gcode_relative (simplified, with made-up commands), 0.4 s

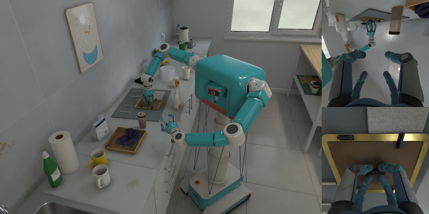R 336 -516 882, 0 0 -100, 1 100 0, 21, tips 0 -17 122, 17 0 122, 0 18 123, -18 0 123. L 462 -51 1015, -18 -98 0, 70 -13 -71, 60, tips 0 37 123, 37 0 123, 0 -37 123, -37 0 123. Base. Camera 1083 966 1852, -43 -74 -53, -85 53 -5

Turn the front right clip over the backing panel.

T1 G91 G1 X-1.2 Y-5.4 Z19.6 A0.3 B-0.4 C-11.1 S26.5
T1 M100 (thumb) 0.0 -1.9 0.0
T1 M100 (ring) -0.9 0.0 0.0
T2 G91 G1 X0.0 Y0.0 Z0.0 A0.0 B0.0 C0.0 S60.3
